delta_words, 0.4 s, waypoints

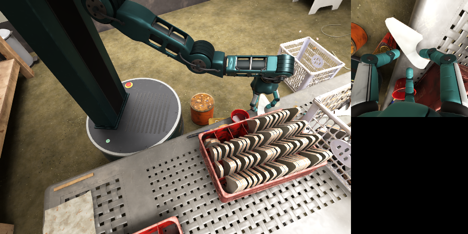R 300 670 515, 6 99 -14, 19 -15 -97, 49, tips 0 -33 153, 29 17 152, -28 16 152. Camera 697, -8 81 58, 99 10 0

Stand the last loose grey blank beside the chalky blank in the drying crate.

R right 8 up 23 away 11 tipnear 18 cw 19 tipleft 3 close 1t500501500i500500500m500500500
